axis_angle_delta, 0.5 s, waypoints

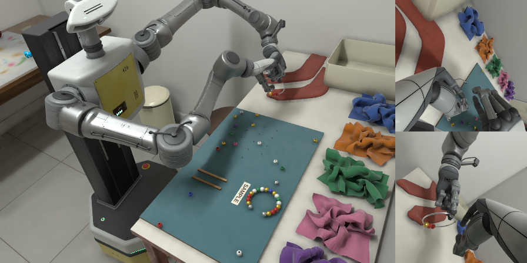R 637 267 134, 50 18 -85, 41 81 41, 10, tips 17 32 122, 18 70 124, 7 47 80, -11 43 71. L 603 308 139, 1 -98 -17, -58 -14 80, 1, tips 17 -39 134, 17 -63 135, 7 -49 68, -11 -47 60. Camera 888 -717 786, -41 64 -65, 89 45 -11

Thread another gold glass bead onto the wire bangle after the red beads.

right position: -3.3 -4.5 -4.9; rotation: -0.32 0.94 -0.05 19.0; gripper: 1.1; thumb: 0.0 0.0 0.0; index: 0.0 0.0 0.0; middle: 0.0 0.0 0.0; ring: 0.0 0.0 0.0
left position: 0.0 0.0 0.0; gripper: 0.0; thumb: 0.8 -1.6 -0.5; index: 0.2 1.7 -0.7; middle: 0.0 0.0 0.0; ring: 0.0 0.0 0.0
